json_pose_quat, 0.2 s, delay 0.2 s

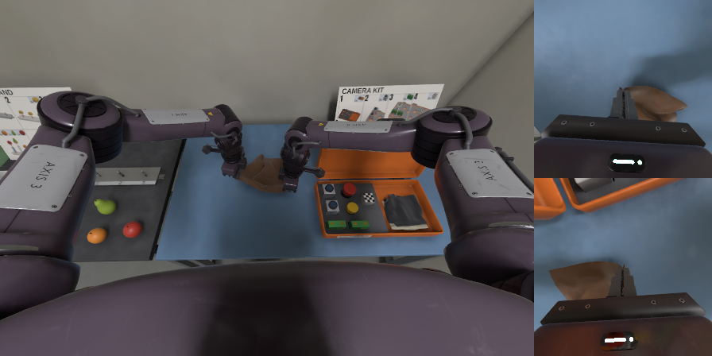R 477 -106 66, 1 0 -100, -97 23 -1, 2. L 541 95 72, 0 0 -100, 95 -30 0, 2. Base. Head -3 58. Camera 126 -4 723, 52 -3 -85, -5 -100 0
{"right": {"position": [0.477, -0.106, 0.066], "rotation": [0.003, -0.620, 0.784, -0.001], "gripper": 0.002}, "left": {"position": [0.541, 0.095, 0.072], "rotation": [0.000, 0.806, 0.593, 0.003], "gripper": 0.002}, "base": [0.000, 0.000, 0.000], "head": [-0.049, 1.019]}

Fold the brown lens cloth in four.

{"right": {"position": [0.473, -0.098, 0.115], "rotation": [0.001, -0.636, 0.771, -0.001], "gripper": 0.000}, "left": {"position": [0.513, 0.109, 0.116], "rotation": [-0.001, 0.774, 0.633, 0.001], "gripper": 0.000}, "head": [-0.049, 1.018]}
